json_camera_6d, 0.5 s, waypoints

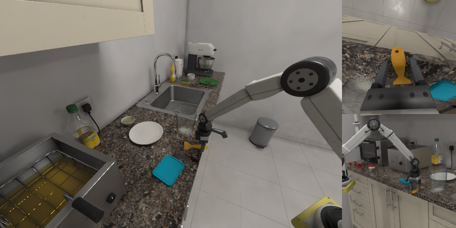R 163 167 699, 0 82 57, -8 57 -82, 47. Camera 554, 0 -82 -58
{"arm": {"position": [0.163, 0.167, 0.699], "rotation": [0.997, 0.040, -0.066, -0.077, 0.570, -0.818], "gripper": 0.047}}

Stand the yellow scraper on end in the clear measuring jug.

{"arm": {"position": [0.163, 0.169, 0.700], "rotation": [0.997, 0.041, -0.066, -0.077, 0.571, -0.818], "gripper": 0.047}}
